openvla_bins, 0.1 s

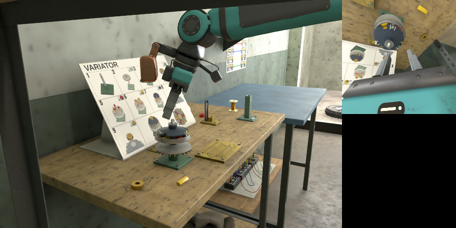R -9 -7 747, -35 90 26, -2 27 -96, 46. Camera 344, -2 -97 -26

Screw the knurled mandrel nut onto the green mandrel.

119 139 116 129 124 115 111
